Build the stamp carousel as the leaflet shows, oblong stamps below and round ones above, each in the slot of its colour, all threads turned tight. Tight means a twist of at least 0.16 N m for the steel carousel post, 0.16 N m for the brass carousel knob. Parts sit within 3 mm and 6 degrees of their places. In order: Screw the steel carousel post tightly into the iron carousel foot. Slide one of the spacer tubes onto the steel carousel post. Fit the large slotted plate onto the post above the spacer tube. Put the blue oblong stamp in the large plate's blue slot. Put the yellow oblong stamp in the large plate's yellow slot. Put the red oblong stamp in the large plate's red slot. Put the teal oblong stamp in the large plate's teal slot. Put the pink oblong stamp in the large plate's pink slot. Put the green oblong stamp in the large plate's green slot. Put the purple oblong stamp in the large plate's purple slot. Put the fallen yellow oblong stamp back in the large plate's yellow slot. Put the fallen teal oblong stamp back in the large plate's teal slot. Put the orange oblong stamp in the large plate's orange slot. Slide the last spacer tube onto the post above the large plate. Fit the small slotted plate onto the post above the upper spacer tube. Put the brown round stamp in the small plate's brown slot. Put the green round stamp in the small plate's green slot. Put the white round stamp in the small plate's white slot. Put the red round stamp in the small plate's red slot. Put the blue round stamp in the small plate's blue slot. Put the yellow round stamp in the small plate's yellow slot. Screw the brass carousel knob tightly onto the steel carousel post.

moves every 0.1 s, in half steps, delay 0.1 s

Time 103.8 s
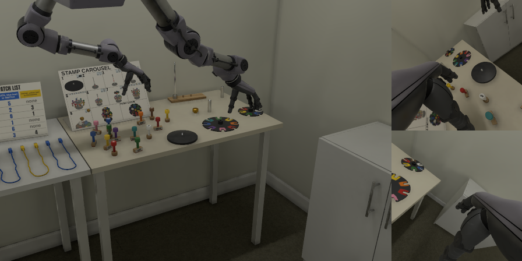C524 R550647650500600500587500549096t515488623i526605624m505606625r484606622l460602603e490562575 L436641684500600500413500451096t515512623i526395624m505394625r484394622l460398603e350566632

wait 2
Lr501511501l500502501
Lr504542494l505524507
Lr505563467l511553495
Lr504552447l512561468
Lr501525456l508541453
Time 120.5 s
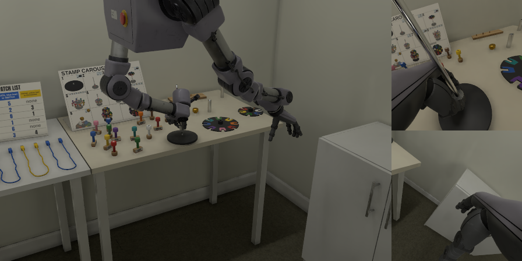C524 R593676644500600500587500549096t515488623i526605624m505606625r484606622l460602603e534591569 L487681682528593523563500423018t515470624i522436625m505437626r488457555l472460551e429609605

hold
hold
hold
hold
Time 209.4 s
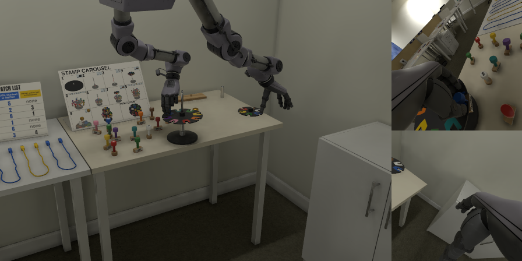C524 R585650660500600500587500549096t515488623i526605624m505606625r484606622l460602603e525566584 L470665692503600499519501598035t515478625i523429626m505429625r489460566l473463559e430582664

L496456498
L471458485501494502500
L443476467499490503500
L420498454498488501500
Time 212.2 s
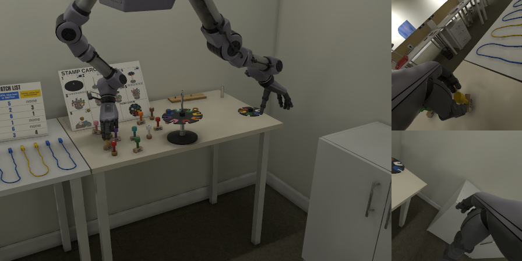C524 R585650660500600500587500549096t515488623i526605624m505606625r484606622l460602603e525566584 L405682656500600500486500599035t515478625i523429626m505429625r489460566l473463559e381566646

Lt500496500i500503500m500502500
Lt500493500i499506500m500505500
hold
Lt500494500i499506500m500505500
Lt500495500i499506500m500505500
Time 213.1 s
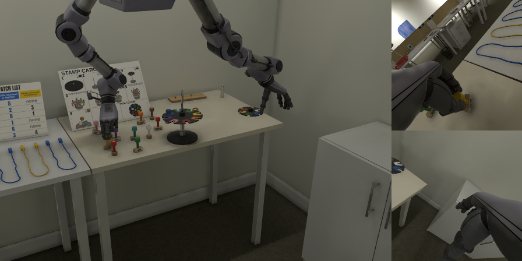C524 R585650660500600500587500549096t515488623i526605624m505606625r484606622l460602603e525566584 L405682656500600500486500599019t515471625i522438626m505437626r489460566l473463559e381566645

Lt502485496i500505498m500503498r500500497
Lt501487496m500505498l500500497
Li499507498r500500497
Lt501489497m500506498r500500497l500500498
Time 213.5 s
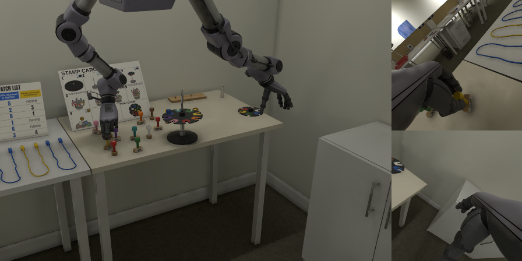C524 R585650660500600500587500549096t515488623i526605624m505606625r484606622l460602603e525566584 L405682656500600500486500599017t515468624i522437626m505436625r489460563l473463557e381566646

Ll500500498
Lr500500497l500500498
L500496500
L500476500t501491497i500506498m500504498r500499497l500499498
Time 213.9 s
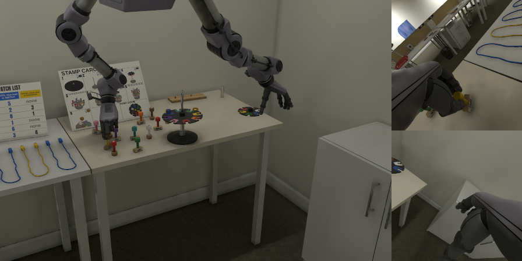C524 R585650660500600500587500549096t515488623i526605624m505606625r484606622l460602603e525566584 L405682656500600500486500599017t515468624i522438626m505436625r489460560l473462554e381566645

L505454504t501492498m500504499l500499498
L530446524500494500500i500505499r500499498
L557446544500490500500t501493498i500504499m500503499r500499499l500499499
L575450559500488500500
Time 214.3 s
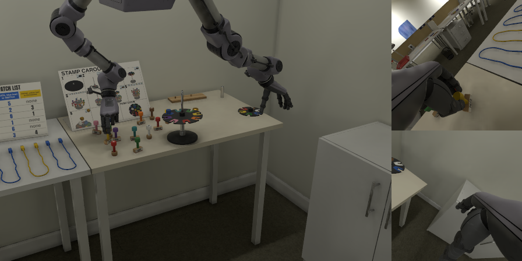C524 R584651660500600500587500549096t515488623i526605624m505606625r484606622l460602603e525566584 L408674658500600500484500599017t515469624i522438625m505436625r488459557l473462552e376561648

L578454559500488500500l500499500
L579456561500488500500r500500501
L579456561499488498500t500493499l500500501
L579456561499486498500
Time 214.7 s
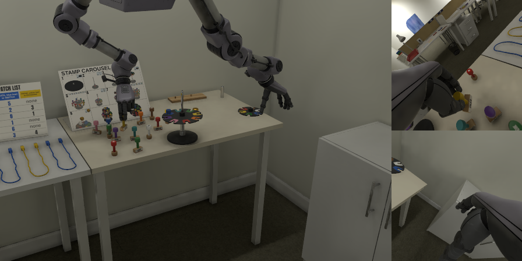C524 R585650660500600500587500549096t515488623i526605624m505606625r484606622l460602603e525566584 L424664670499600500476499597017t515469624i522438626m505436625r488458557l472461552e377559659

L582456561500486500500r500500501
L584458560500488500500t501493498i500503499
L583462559500488500500
L587464558500486500500
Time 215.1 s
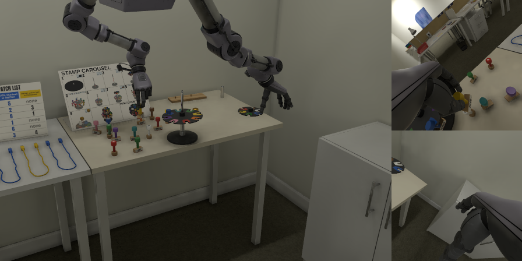C524 R585650660500600500587500549096t515488623i526605624m505606625r484606622l460602603e525566584 L442654683499600500467500594018t514470625i522438626m505436625r488458558l472461553e384559670

L588468555500488500500
L591472553499488498500
L592474555500486500500
L595476556502486499500
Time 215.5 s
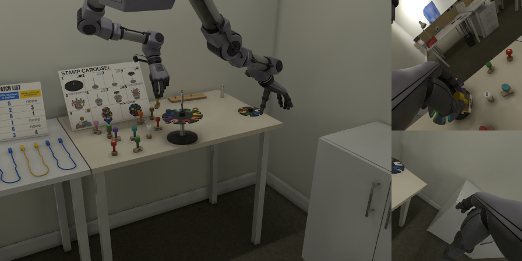C524 R585650660500600500587500549096t515488623i526605624m505606625r484606622l460602603e525566584 L460647695499600499458500591018t515469624i522438626m505436625r488458558l472461553e395564676

L594480551502488499500
L593482549500488500500
L596480550500488500500
L596480550502488499500
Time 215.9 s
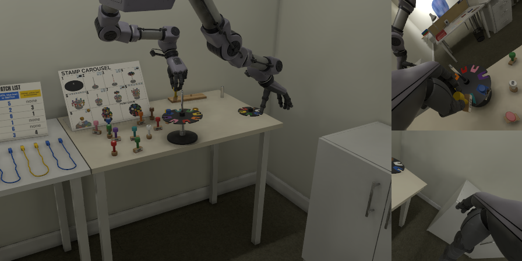C524 R585650660500600500587500549096t515488623i526605624m505606625r484606622l460602603e525566584 L481643707500600499449500586018t515469624i522438626m505436625r488458558l472461553e414571679

L595482548502488499500
L596486543502486499500
L597494533501484502500
L589518502501480502500
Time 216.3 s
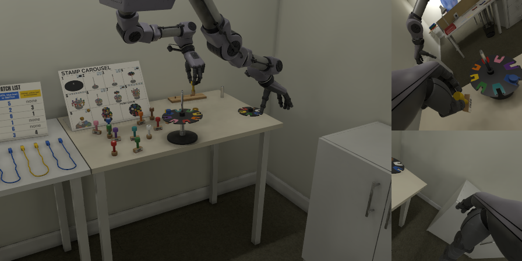C524 R585650660500600500587500549096t515488623i526605624m505606625r484606622l460602603e525566584 L499639716500600499442501582018t515469624i522438626m505436625r488458558l472461553e436573682

L570544465502478499500
L538562433502480499500
L509568418502484499500
L497568414502486499500
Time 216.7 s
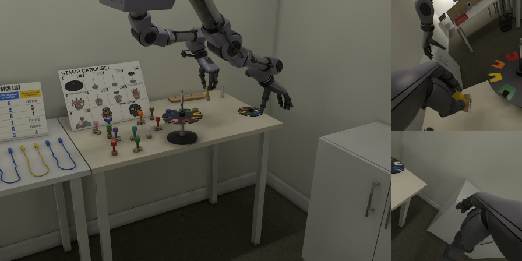C524 R585650660500600500587500549096t515488623i526605624m505606625r484606622l460602603e525566584 L517646711500600499430500571018t515469624i522438626m505436625r488458558l472461553e449576676

L494568413502488499500
L494556428502490499500
L495540448500492500500
L497520473
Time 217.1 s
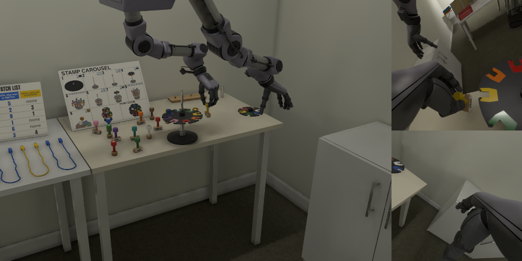C524 R585650660500600500587500549096t515488623i526605624m505606625r484606622l460602603e525566584 L516660694500600500424500565018t515469624i522438626m505436625r488458558l472461553e445582662

hold
L500500500
hold
L496500498
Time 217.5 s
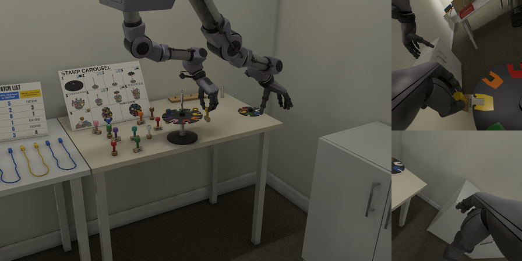C524 R585650660500600500587500549096t515488623i526605624m505606625r484606622l460602603e525566584 L516663691500600500423500563018t515469624i522438626m505436625r488458558l472461553e444583659

L480498494498502497500
L463498490497502495500
L459502491
L466504491
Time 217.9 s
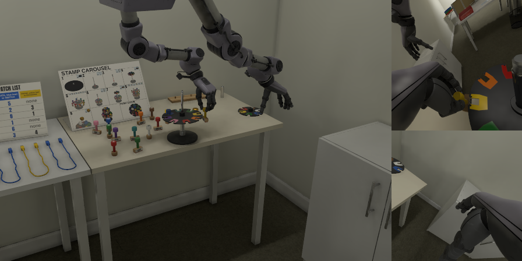C524 R585650660500600500587500549096t515488623i526605624m505606625r484606622l460602603e525566584 L512662689502600499423502564018t515469624i522438626m505436625r488458558l472461553e439584659

L473504491
L474506493
L483510496
L494512499t501496499m500502499
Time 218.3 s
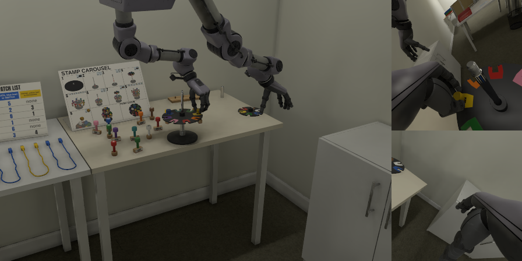C524 R585650660500600500587500549096t515488623i526605624m505606625r484606622l460602603e525566584 L505663688502600498423503564018t515469624i522438626m505436625r488458558l472461553e432584657

L500508500t500499500i500501500m500501500
L500504500t500501500i500499500m500499500
hold
Li500499500m500499500
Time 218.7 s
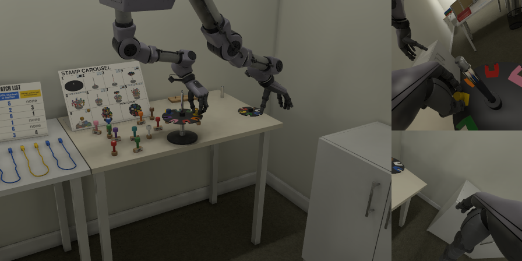C524 R585650660500600500587500549096t515488623i526605624m505606625r484606622l460602603e525566584 L504665687502600498423503564019t515471625i522437626m505436625r488458558l472461553e433584657

Lt500501500i500499500m500499500
Lt500503500i500497500m500497500
Lt500507500i501492500m500493500r500501502l500501502
Lm500494500r500501505l500501504
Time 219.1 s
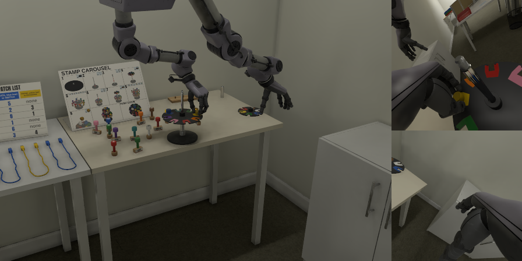C524 R585650660500600500587500549096t515488623i526605624m505606625r484606622l460602603e525566584 L504665687502600498423503564024t515473625i522435626m505433625r488458558l472461553e433584657

Lm500497500r500501505l500501505
Lr500501505l500501504
hold
Ll500500502
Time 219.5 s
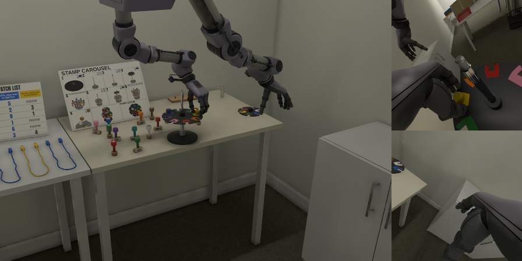C524 R585650660500600500587500549096t515488623i526605624m505606625r484606622l460602603e525566584 L504665687502600498423503564034t515478624i523428626m505429625r489460564l473462558e433584657

Lr500500501l500500501
Lr500500501
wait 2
L500478500
L497458502
L477454512500494500500
